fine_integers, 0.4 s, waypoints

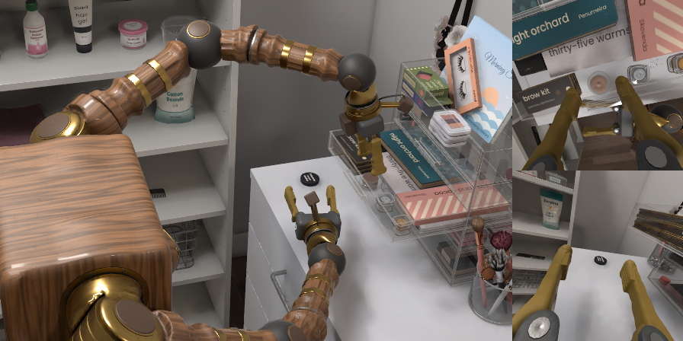R 529 272 98, 21 98 0, 98 -21 0, 72. L 625 209 218, 27 0 -96, 0 -100 0, 52. Camera -57 -1032 1180, 27 76 -58, 95 -30 4
52887,27185,9813,-13612,-10983,-13582,7200,62523,20928,21776,31079,14,4258,5227

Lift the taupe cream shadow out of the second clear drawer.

52927,27169,9792,-13654,-10992,-13594,7200,62887,20973,21391,31120,-37,4341,5227
